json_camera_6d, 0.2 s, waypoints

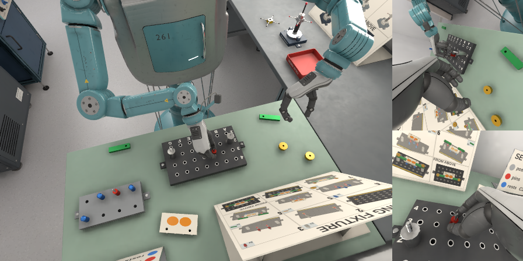R 59 74 734, 45 47 76, -9 87 -49, 4, tips 15 32 124, 16 58 125, 7 44 63. L 312 -48 659, 20 79 58, 98 -18 -10, 38, tips 15 -20 125, 23 -74 125, 6 -73 125. Base. Camera 719, -4 -50 -86
{"right": {"position": [0.059, 0.074, 0.734], "rotation": [0.891, -0.151, -0.428, -0.088, 0.867, -0.490], "gripper": 0.004, "thumb": [0.015, 0.032, 0.124], "index": [0.016, 0.058, 0.125], "middle": [0.007, 0.044, 0.063]}, "left": {"position": [0.312, -0.048, 0.659], "rotation": [-0.026, -0.588, 0.809, 0.979, -0.178, -0.097], "gripper": 0.038, "thumb": [0.015, -0.020, 0.125], "index": [0.023, -0.074, 0.125], "middle": [0.006, -0.073, 0.125]}, "base": [0.000, 0.000, 0.000]}

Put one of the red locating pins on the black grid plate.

{"right": {"position": [0.059, 0.077, 0.739], "rotation": [0.891, -0.152, -0.428, -0.088, 0.867, -0.490], "gripper": 0.000, "thumb": [0.016, 0.043, 0.121], "index": [0.017, 0.048, 0.122], "middle": [0.007, 0.044, 0.063]}, "left": {"position": [0.311, -0.048, 0.660], "rotation": [-0.026, -0.588, 0.809, 0.979, -0.178, -0.097], "gripper": 0.039, "thumb": [0.015, -0.020, 0.125], "index": [0.024, -0.074, 0.125], "middle": [0.006, -0.074, 0.125]}, "base": [-0.001, 0.000, 0.000]}
